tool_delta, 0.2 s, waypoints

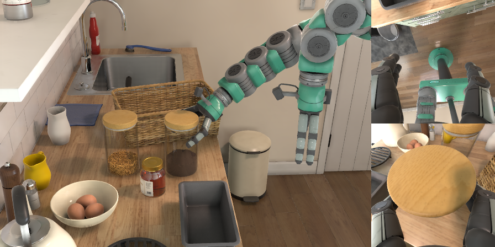R -9 622 1156, -74 57 -36, -44 0 90, 95, tips 0 -57 146, 12 55 147, -12 55 147. L 276 502 899, 0 100 0, 22 0 97, 126, tips 0 75 145, 12 -74 147, -12 -74 147. Camera 745, 0 45 89, 100 0 0

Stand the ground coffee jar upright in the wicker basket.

R507500496501499500481t500546493i500464497m500464497 L500500500
